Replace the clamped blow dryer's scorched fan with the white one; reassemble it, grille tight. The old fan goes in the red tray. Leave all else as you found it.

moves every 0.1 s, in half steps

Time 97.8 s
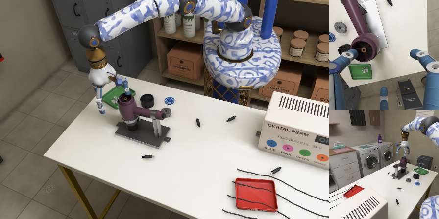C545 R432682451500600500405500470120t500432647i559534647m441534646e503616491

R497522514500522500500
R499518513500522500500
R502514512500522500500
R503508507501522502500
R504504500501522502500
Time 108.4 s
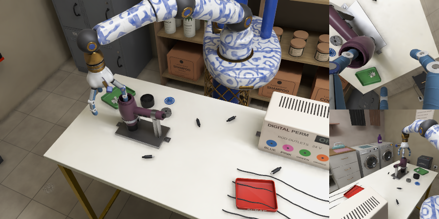C545 R430686452499600500400499500120t500432647i559534647m441534646e502619490

R512500508
R510500515
R504500518t500499500
R495498517t500499500
R490500512
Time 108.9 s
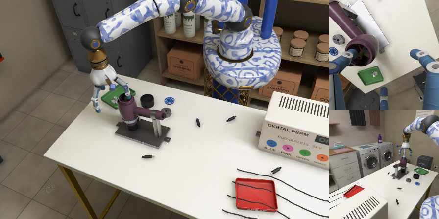C545 R432686455499600500400499500120t500431647i559534647m441534646e504615491

R486500509
R484500504t500502500
R486500497t500503500
R488500490
R491500486t500505501
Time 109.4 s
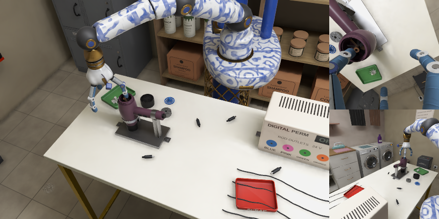C545 R428686456500600501400500500123t500427645i559534647m441534646e501619492

R494500483t500507501
R499500481t500510502
R506500481t500512502
R508502482t500514503
R510504488t500514503
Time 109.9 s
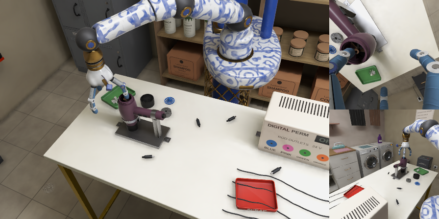C545 R429685454500600501400500498123t500427645i559534647m441534646e501620491

R512504493t500514502
R510504498t500513502
R507504502
R500504506
R495502510t500505501
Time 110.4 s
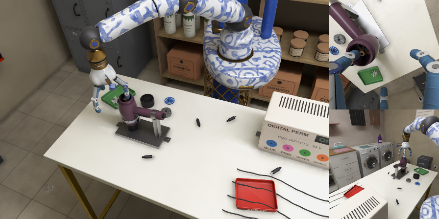C545 R432685455500600500400500499117t500437647i559534647m441534646e503616491

R489504510
R486502507t500502500
R485502501t500501500
R486500497t500499500
R490498491t500497500
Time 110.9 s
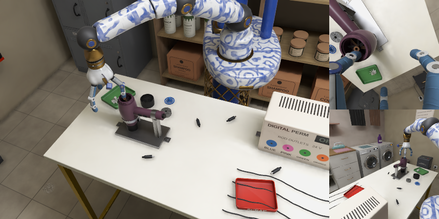C545 R429686456500600500400500500116t500438648i559534647m441534646e501618492

R493500488t500496499
R497500486t500495499
R503500486t500495499
R508500488t500495499
R512500491
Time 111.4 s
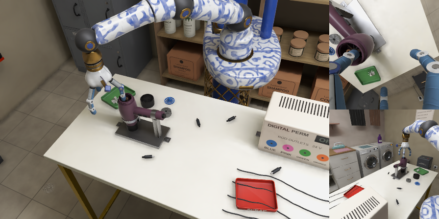C545 R428686453499600500400499500118t500434647i559534647m441534646e500621490

R516500496t500495499
R517500500t500493499
R515500507t500491499
R513500512t500487498
R509502514t500485498
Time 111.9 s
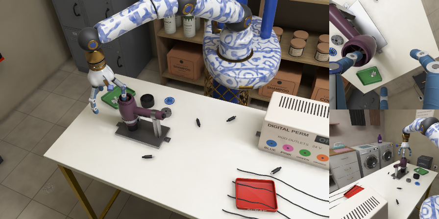C545 R430685454499600500400499501113t500442647i559534647m441534646e503617491

R506502515t500481497
R500502517t500479497
R497502514t500477496
R493500505t500477496
R493500498t500479495
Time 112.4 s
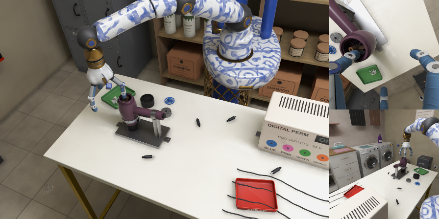C545 R428686456499600500400499501118t500434647i559534647m441534646e502618492

R496500495t500481495
R498500490
R503500484
R508500480t500489497
R514502480t500490498
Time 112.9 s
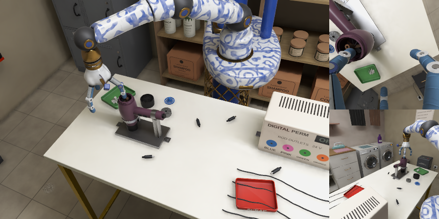C545 R427685455499600501400499499122t500428646i559534647m441534646e500621491

R519500482t500490498
R521498477t500490498
R522494473
R519486476
R511480496t500484496
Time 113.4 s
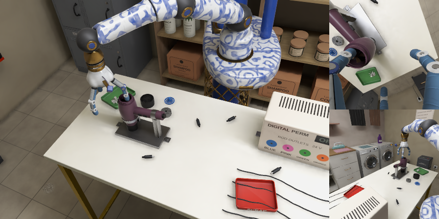C545 R431684450500600501400500499125t500424645i559534647m441534646e502619489

R505478526t500503500
R505488543t500510502
R506494532t500511503
hold
hold
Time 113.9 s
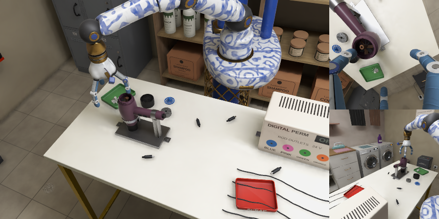C545 R432681457499600500400499500121t500431647i559534647m441534646e505613493

hold
R481504494t500501500
R464510490
R472520493
R491522499
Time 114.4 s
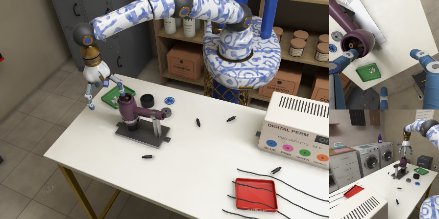C545 R427683456500600501400500500120t500432647i559534647m441534646e500620492

R502516499
R501512497
R501506491
R505502485
R507500485
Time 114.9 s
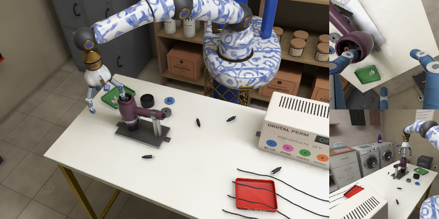C545 R427686454500600500400500500120t500432647i559534647m441534646e500621491

R510500488
R513500495
R517500500
R517500505t500496499
R514502510t500492499
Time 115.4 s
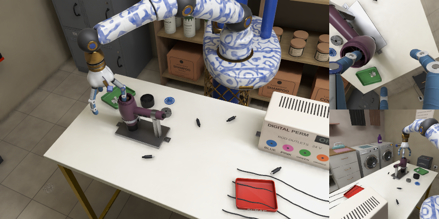C545 R430686453499600500400499500114t500440648i559534647m441534646e502618490

R510502515t500489498
R507502519t500485498
R502500516t500482498
R497500516t500479497
R494500513t500477496
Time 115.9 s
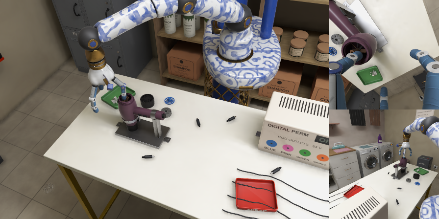C545 R430686455499600500400499501114t500441648i559534647m441534646e503616492

R493500505t500479496
R493502494t500483496
R494502489
R499500485
R504500482t500491498
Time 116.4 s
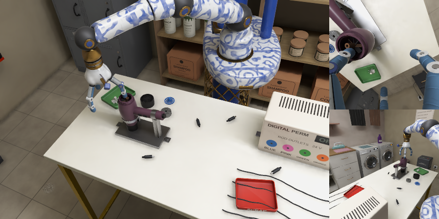C545 R427686456499600501400499500124t500426645i559534647m441534646e500620492

R509500478t500494498
R513502478t500494499
R518504480t500494499
R521504482t500493499
R520504486
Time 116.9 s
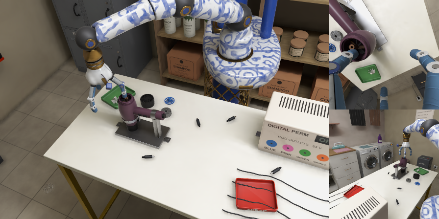C545 R429685455500600501400500497119t500433647i559534647m441534646e501619491

R518506491
R515506494
R510506498
R504504500t500485497
R496500501
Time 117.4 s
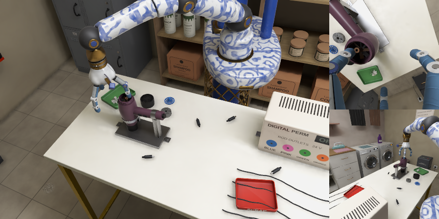C545 R431686455500600500400500498124t500425646i559534647m441534646e503616491

R489500504t500499500
R488500502t500502500
R489498498t500506501
R491500493t500508501
R494500489t500507502
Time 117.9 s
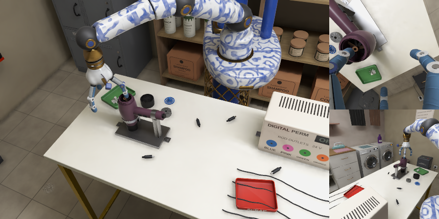C545 R428686455500600501400500500124t500426645i559534647m441534646e501619491

R497500486t500508502
R503502484t500509502
R505502483t500511502
R510502486t500511502
R512502487t500511502
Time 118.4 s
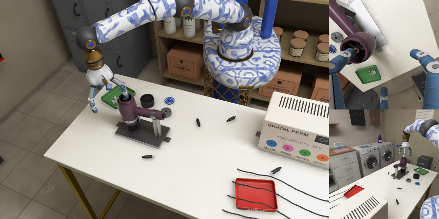C545 R429685455500600501400500498122t500429646i559534647m441534646e501619491

R515498484t500510501
R516492481t500508501
R513484482
R503478497t500504501
R497482520t500498500
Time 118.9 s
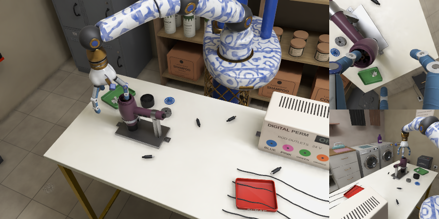C545 R433682452499600500400499499115t500439648i559534647m441534646e504616490

R496488536t500494499
R499494526t500494499
R500498511
Rt500498500
hold
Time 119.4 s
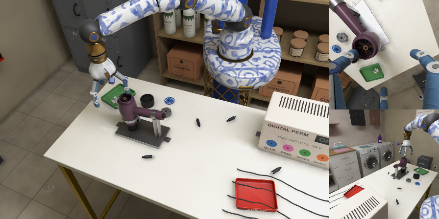C545 R432681457499600500400499500119t500433647i559534647m441534646e505613493

hold
R495502498
R490504497
R491510499
R496514500
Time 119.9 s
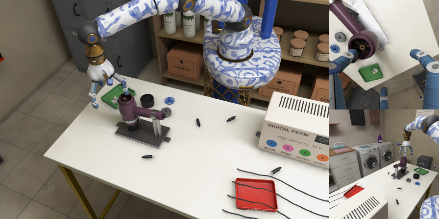C545 R430682457500600500400500500120t500432647i559534647m441534646e503615492

R500514500
R503512501
R503508503
R501504504
R501504504
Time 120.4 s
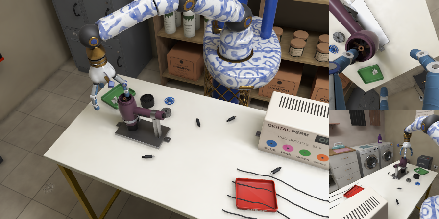C545 R431685457499600500400499500120t500432647i559534647m441534646e503615492

R501504502
R501504502
R500506500
hold
hold
